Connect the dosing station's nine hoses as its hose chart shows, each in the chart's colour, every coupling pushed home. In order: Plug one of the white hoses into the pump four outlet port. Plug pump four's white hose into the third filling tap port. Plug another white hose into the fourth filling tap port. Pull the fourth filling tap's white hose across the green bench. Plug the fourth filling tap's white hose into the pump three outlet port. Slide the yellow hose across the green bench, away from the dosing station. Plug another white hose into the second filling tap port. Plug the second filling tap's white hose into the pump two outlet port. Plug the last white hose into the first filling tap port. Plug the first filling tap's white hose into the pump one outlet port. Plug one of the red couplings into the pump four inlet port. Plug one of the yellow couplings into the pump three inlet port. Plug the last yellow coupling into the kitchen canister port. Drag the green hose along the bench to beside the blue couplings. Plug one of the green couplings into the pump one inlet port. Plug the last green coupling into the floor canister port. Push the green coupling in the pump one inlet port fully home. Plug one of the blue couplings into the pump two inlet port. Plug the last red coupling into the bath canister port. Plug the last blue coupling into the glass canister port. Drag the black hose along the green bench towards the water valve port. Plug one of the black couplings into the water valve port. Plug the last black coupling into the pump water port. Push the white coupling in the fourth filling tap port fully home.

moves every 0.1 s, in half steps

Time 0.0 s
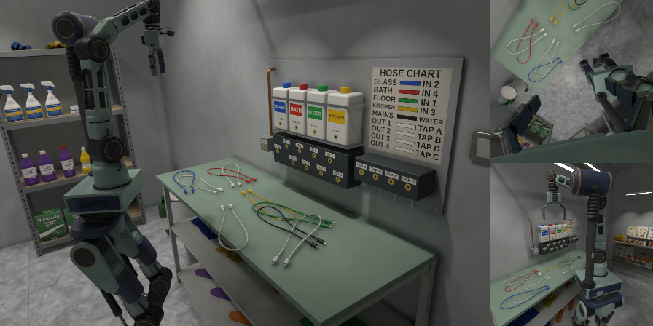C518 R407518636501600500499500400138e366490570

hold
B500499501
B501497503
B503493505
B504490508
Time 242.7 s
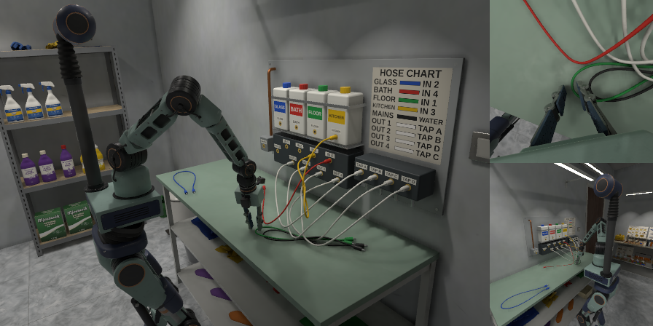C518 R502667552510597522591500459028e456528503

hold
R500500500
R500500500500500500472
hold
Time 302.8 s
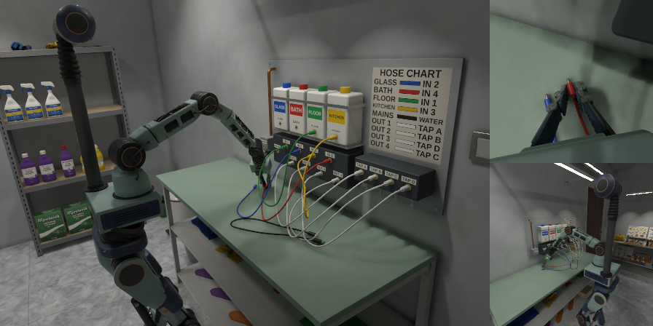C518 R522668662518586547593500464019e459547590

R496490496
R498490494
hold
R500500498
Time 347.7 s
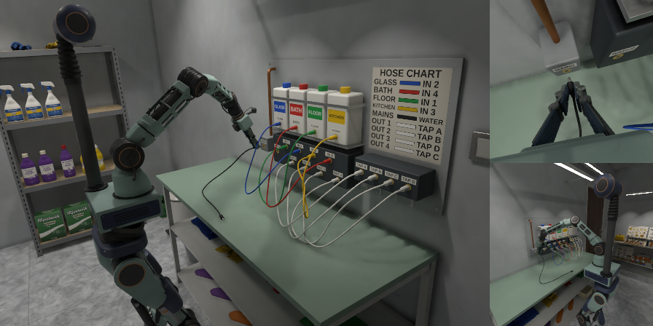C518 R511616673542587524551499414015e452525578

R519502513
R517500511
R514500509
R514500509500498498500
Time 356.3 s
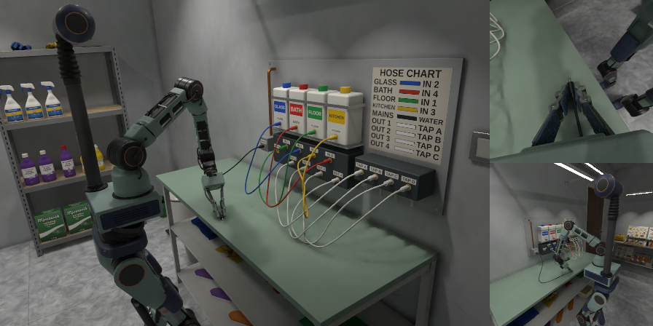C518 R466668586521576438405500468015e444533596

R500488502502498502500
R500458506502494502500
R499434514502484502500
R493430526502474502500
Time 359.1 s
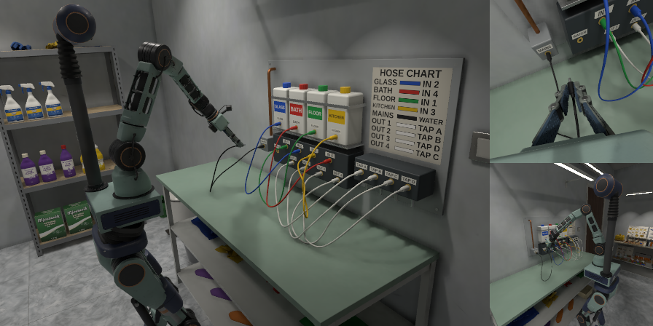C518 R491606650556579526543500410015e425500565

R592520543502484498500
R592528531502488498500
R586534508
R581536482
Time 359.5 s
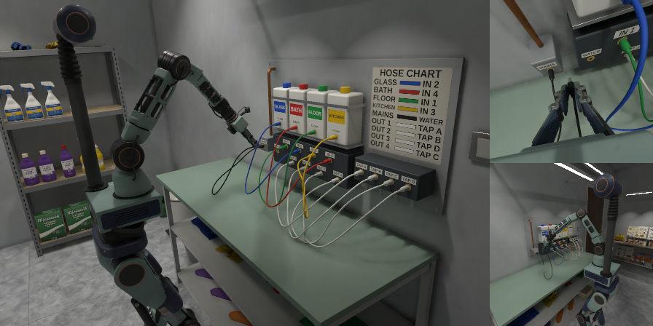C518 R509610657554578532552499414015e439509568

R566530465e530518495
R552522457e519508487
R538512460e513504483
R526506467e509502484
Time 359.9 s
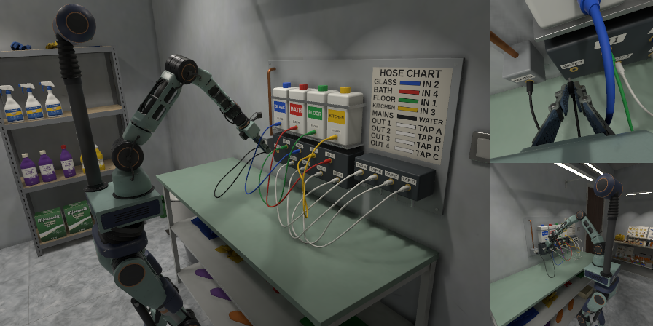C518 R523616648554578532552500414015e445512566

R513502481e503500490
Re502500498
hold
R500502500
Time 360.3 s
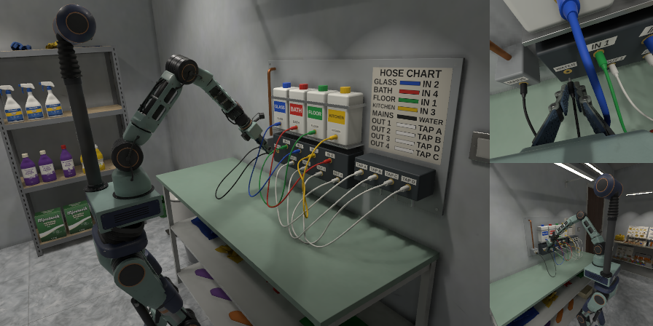C518 R525616646554578532551500414015e445512564

hold
hold
hold
hold
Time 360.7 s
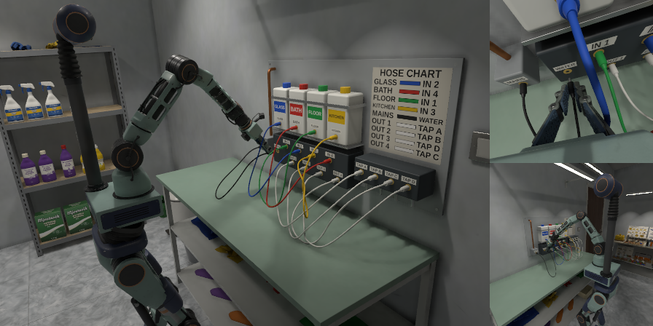C518 R525617646554578532551500414015e445512564

hold
hold
hold
R508500506
R517500511500500498500
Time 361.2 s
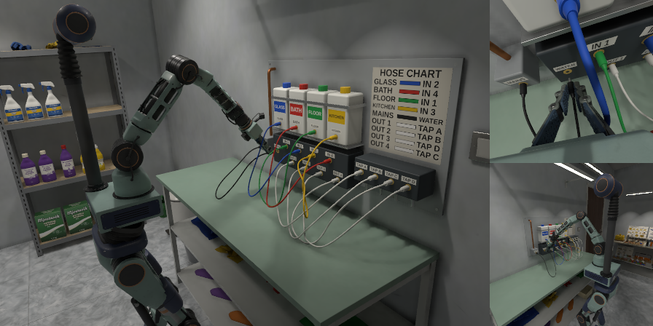C518 R526617646554578532551500414015e446512565

R521500511
R517500511
R514498509
R514500509
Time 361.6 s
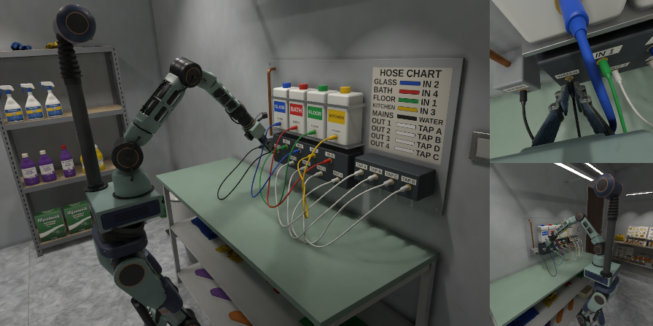C518 R529617648554578532552499414015e449515566

R518500509
R523500513
R523500513
R525500513
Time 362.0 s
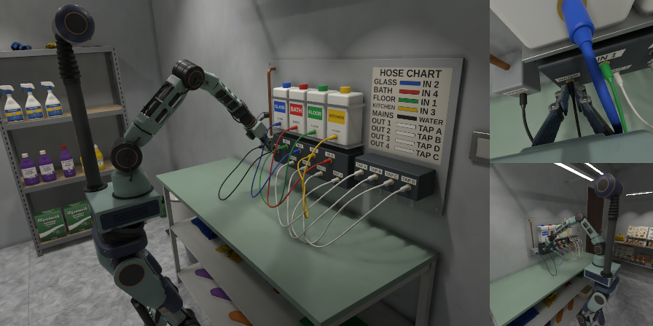C518 R531617649554579531551499414015e451517566

R525502513504498494500
R518500509505498490500
R519500511505500490500
R521500511506500492500
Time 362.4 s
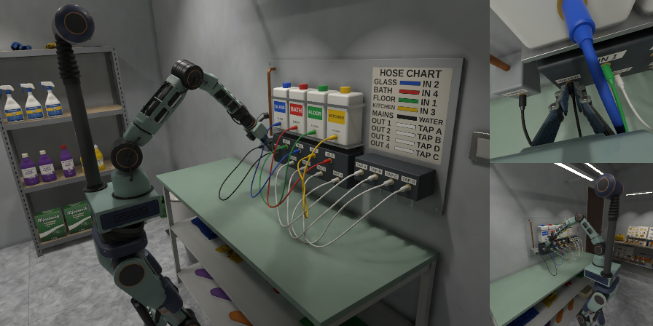C518 R532617650556576532551498414015e450517567

R521500511504500496500
R519498511500500500500
R508498504500500502500
R496498496500498502500
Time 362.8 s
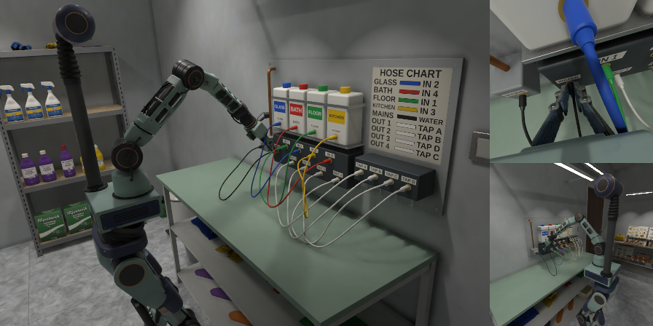C518 R532617650555577532551499414015e450517567

R494498494
hold
hold
hold
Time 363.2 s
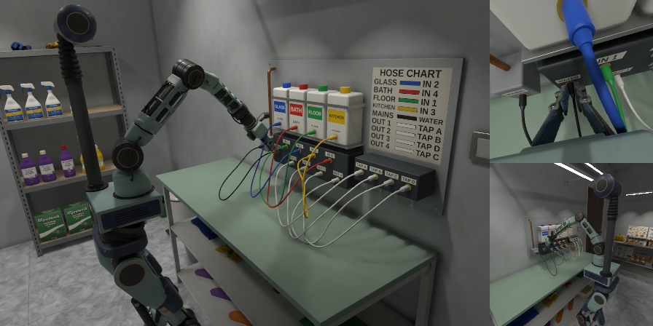C518 R532617650555577532552499415015e450516566

hold
hold
R494498496500502502510
R494498496500502502508
hold
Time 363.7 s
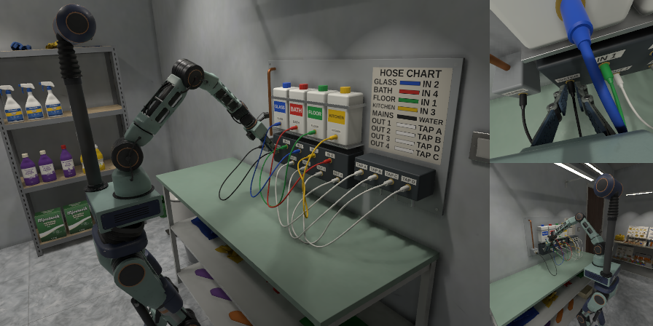C518 R531617649555577532551499414023e450516566

hold
R492492494
R477472483500500504500
R459456484
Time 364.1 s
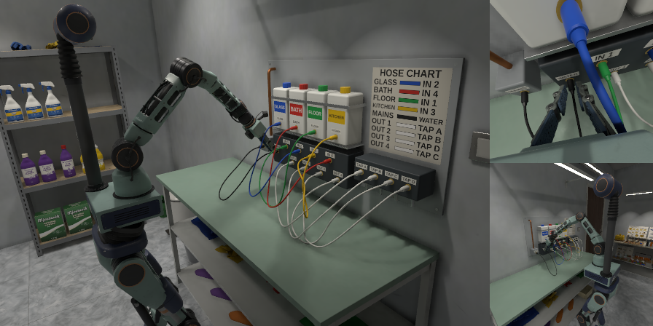C518 R529614648554578532551500414023e448514563

R442454493e455460484
R428456510498500502500e448462495
R421456518
R421452512
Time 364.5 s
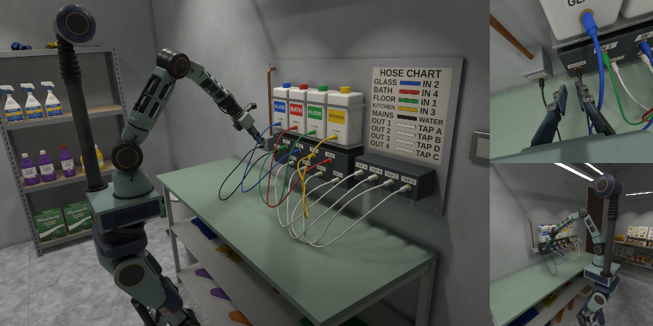C518 R514604649553579532551500414023e437505561

R426446496498500504500
R431438483496500506500
R437432477494500508500
R451432472494498508500
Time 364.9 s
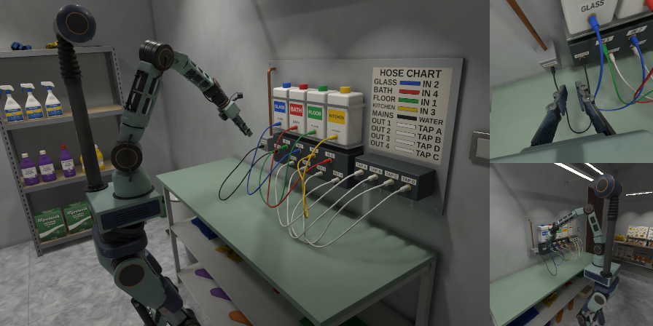C518 R498590646550581530551500414023e425498555

R474436463494498508500
R492444456495500510500
R504452456495500510500
R508464460494500508500
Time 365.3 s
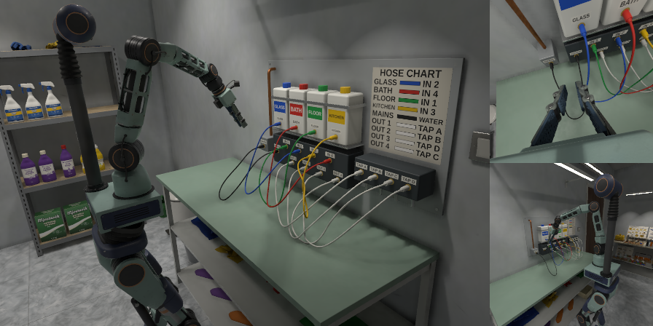C518 R495578637545585527552500414023e417494548

R510474467e499498480
R509482478498500502500
hold
R502498500
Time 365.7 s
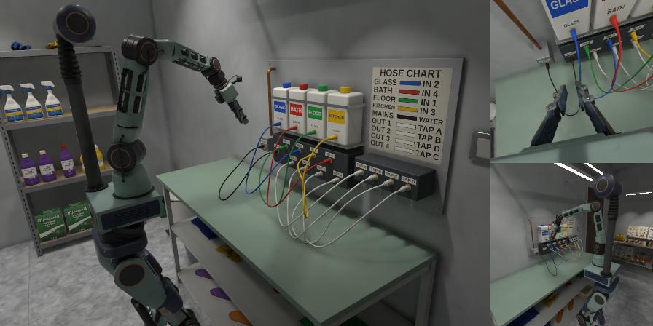C518 R496574632543586526552500414023e416493545

hold
hold
hold
hold
B500498500
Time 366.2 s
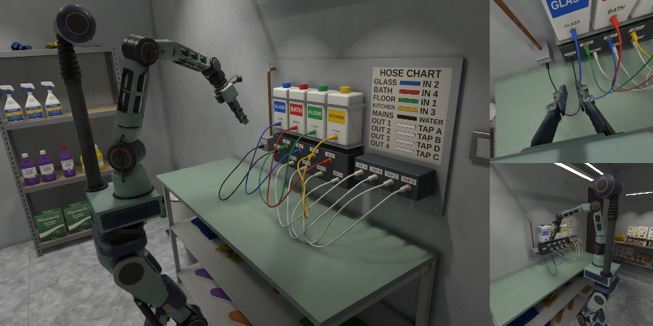C518 R497574632543586526552500414023e417493545

B500494500
B500490500
B500486500
B500482500
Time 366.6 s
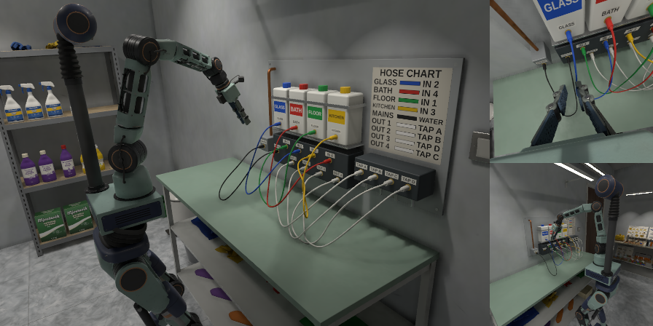C518 R499574628543586526552500414023e419493541

B500478501
B500475501
B499473500
B499471500
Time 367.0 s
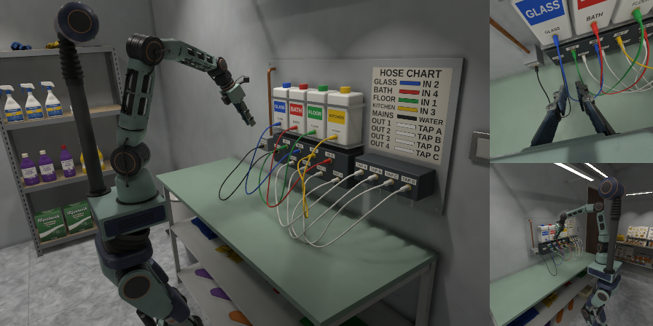C518 R504574620543586526552500414023e424493532

B500468501
B500465501
B500464500
B499463500
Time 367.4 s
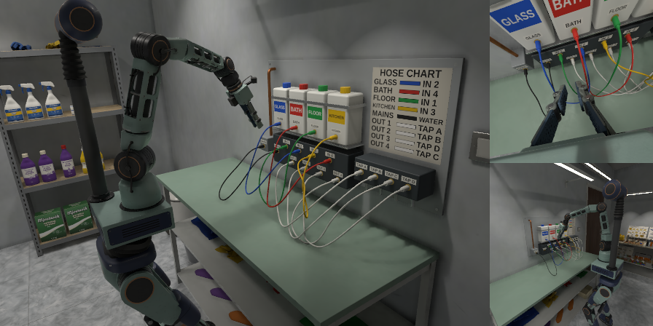C518 R513574606543586526552500415023e432493519

B499463501
B500462501
B500462501
B500463500
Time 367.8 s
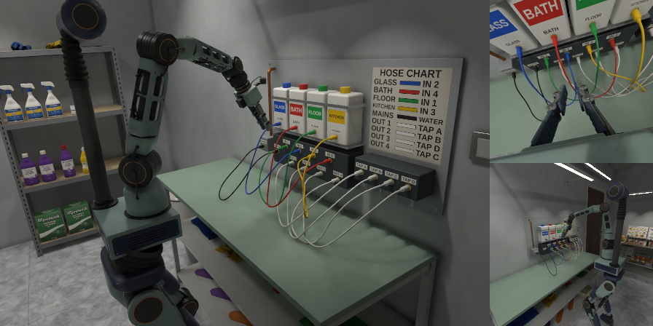C518 R521574592543586526552500415023e440493505

B499464500
B500465501
B500468501
B500470500
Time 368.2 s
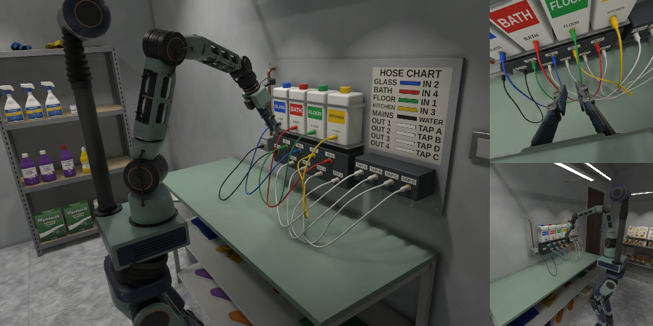C518 R529574579543586526552500415023e448493492

B499473500
B499475501
B500478501
B500482500
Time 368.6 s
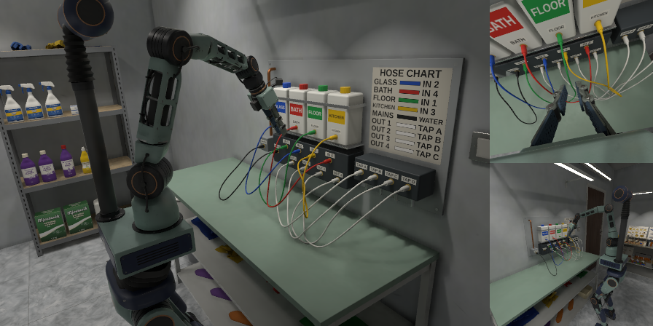C518 R534574570543586526552500415023e454493483

B500486500
B500490500
B500494500
hold
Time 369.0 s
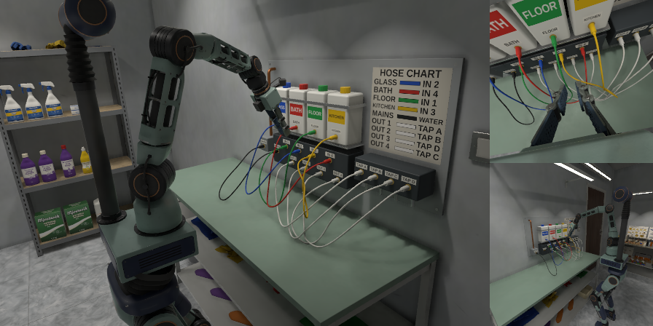C518 R536574567543586526552500415023e457493479

hold
hold
B500498500
B500493500
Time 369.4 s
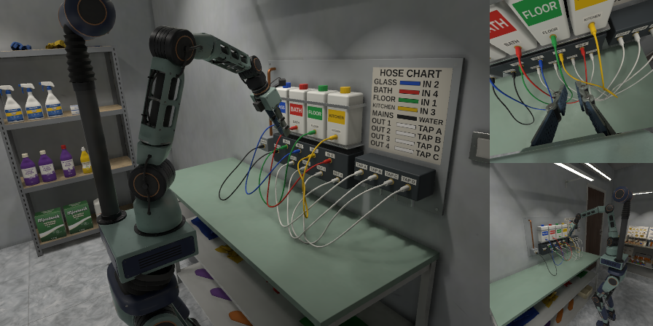C518 R536574567543586526552500415023e457493478

B500486500
B500479500
B499474500
B499470499
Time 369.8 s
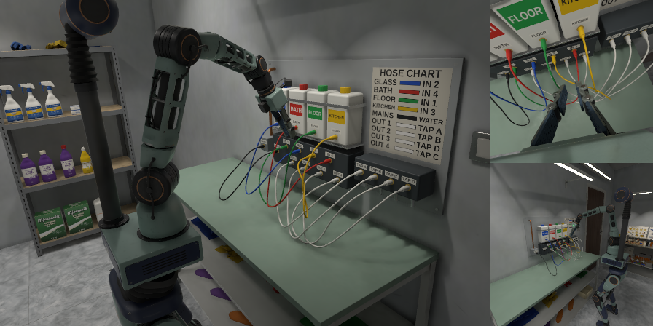C518 R541574558543586526552500415023e461493471

B499468499
B500467500
B500468500
B499471500
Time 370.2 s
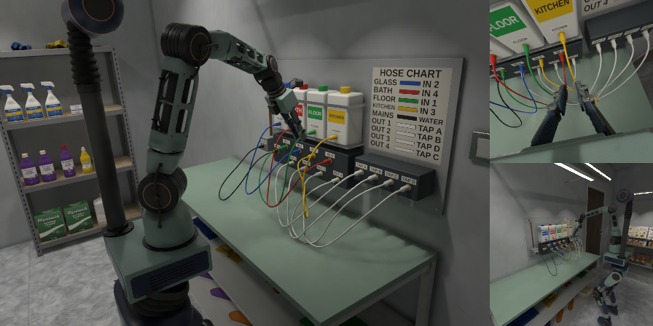C518 R549574546543586526552500415023e469493459

B499475500
B499480500
B500487500
B500494500
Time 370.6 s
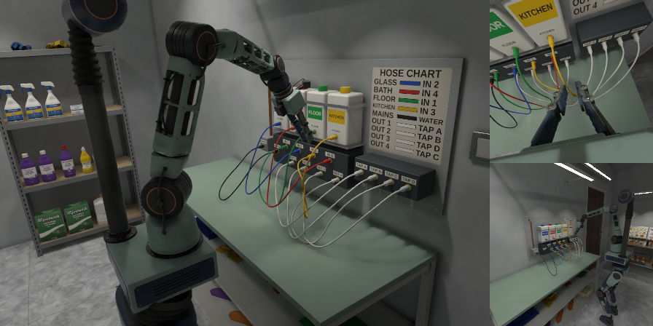C518 R553574539543586527552500415023e473493451

hold
hold
hold
hold
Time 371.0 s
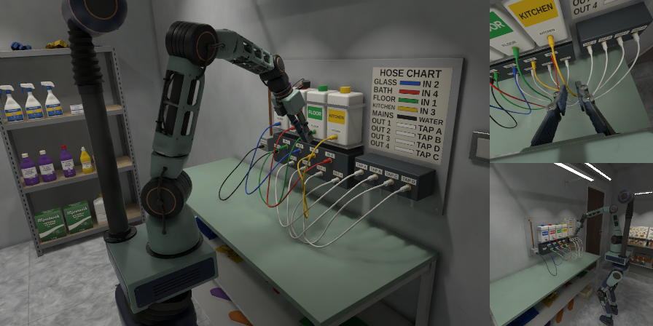C518 R552574540543586526552500415023e473493451

R509478514500500500504e524506497
R523460529e554518495
R556472531e582532504
R581498526
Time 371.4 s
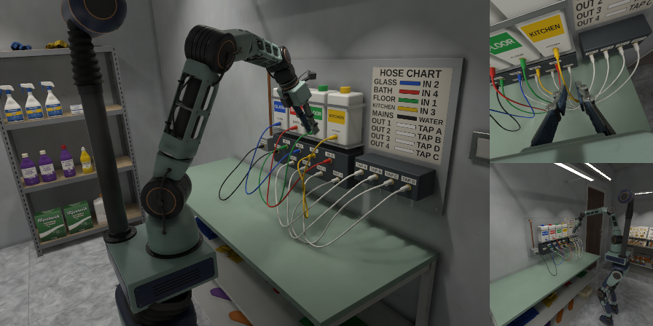C518 R561568545543587526552500415026e483497451

R594520501
R593530471
R585530448502500500500
R581532436
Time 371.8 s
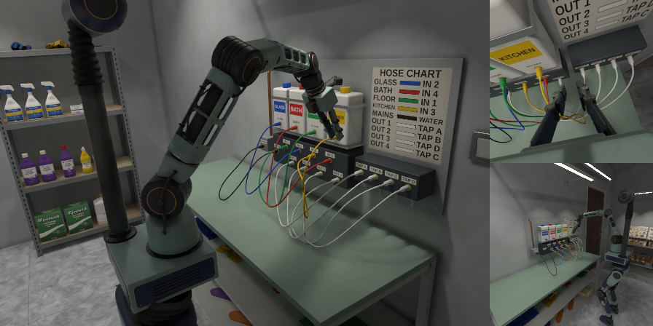C518 R580574538542587526552500415027e498505450

R575532430e540526456
R570530426e538526452
R568532420500502500500e536530450
R562532421e533534448
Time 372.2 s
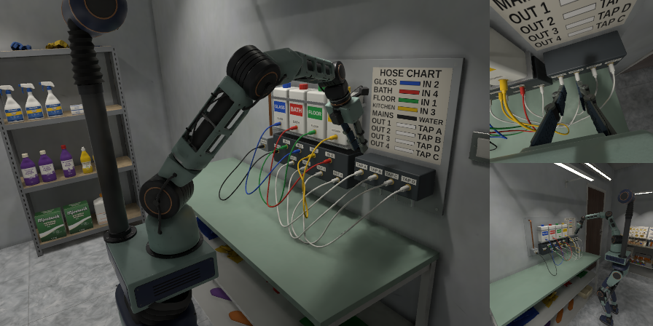C518 R595582521542587526552501414027e506511440

R560532421
R560534419
R556536425
R555536429
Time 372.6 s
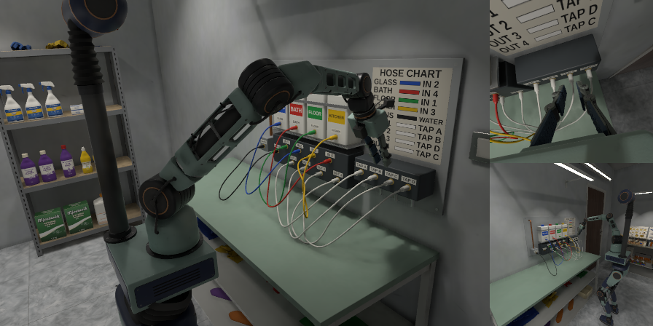C518 R608589504541587526552501415027e512518430

R549536439498500500500e530542464
R542536454e529540473
R533536472e519530487
R523530487
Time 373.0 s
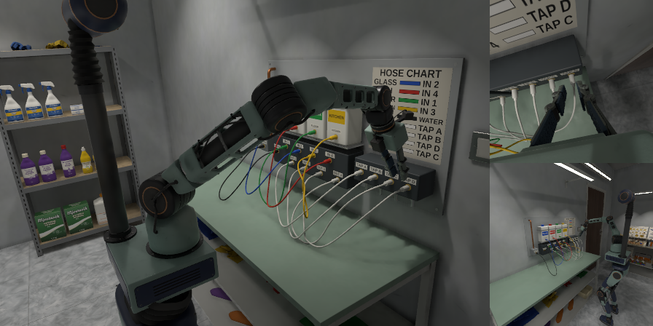C518 R616596495541588525552500415027e518526424

R512516497
hold
hold
hold
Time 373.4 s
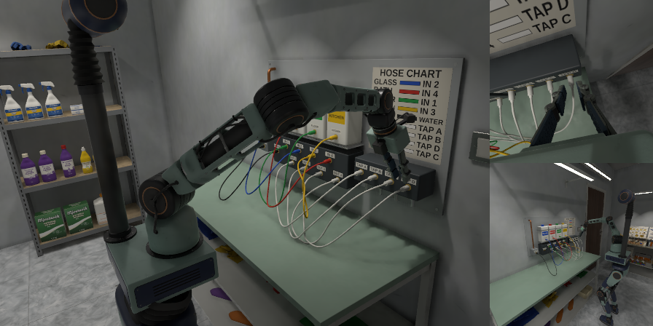C518 R617598495541588525552500415027e519528424

R508518504500502500500
R516534509
R521540513
R517534513
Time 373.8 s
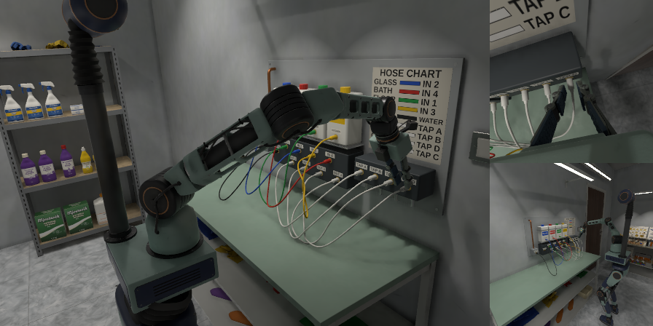C518 R621605497541588525551500414027e522531426

R512526509
R510522507500500498473
R506512504
R502504500498500498500
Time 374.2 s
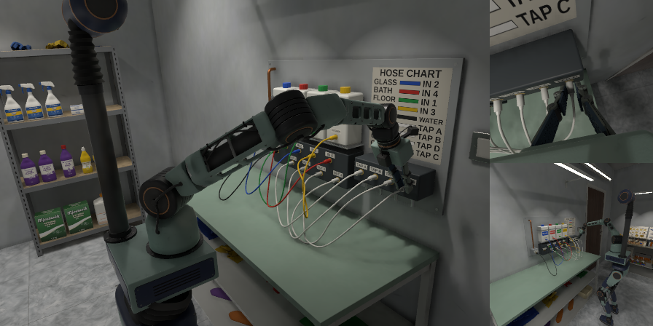C518 R622609498542587525551500414016e524534428

hold
hold
hold
hold
hold
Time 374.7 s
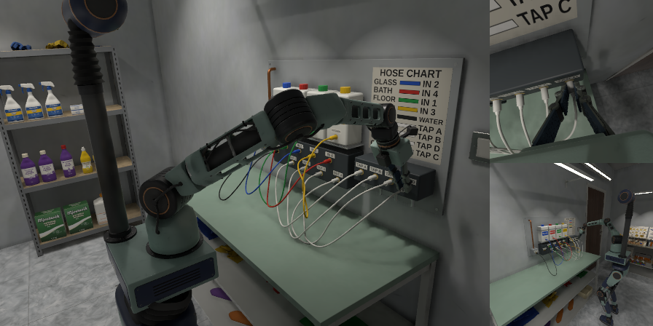C518 R622609498542587524551499414015e524534428

R506498504
R512498507
R516498509
R518500509
